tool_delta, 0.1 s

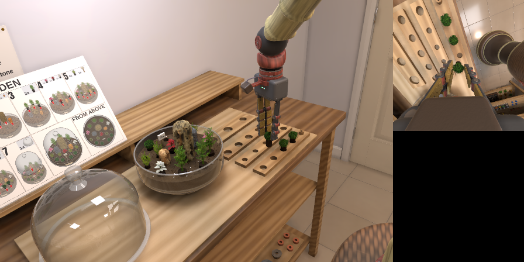R 175 518 842, 0 100 0, 48 0 -88, 30. Camera 644, -5 51 86, 100 9 0

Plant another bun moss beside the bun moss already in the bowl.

R465485460500499465495
